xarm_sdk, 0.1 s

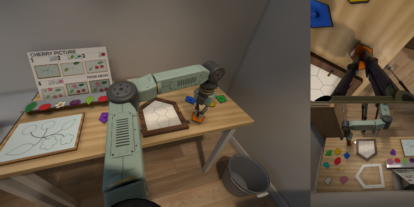R 594 -419 36, 0 -1 -100, -90 -43 0, 13. Base. Camera 235 -31 529, 70 -27 -66, -36 -93 0
arm.set_servo_cartesian([594.1, -418.7, 35.7, 179.8, -0.4, -64.3])
arm.set_gripper_position(92)
base.move(0.0, 0.0, 0.0)

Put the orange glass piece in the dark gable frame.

arm.set_servo_cartesian([603.6, -396.6, 66.4, 179.9, -0.3, -69.6])
arm.set_gripper_position(52)
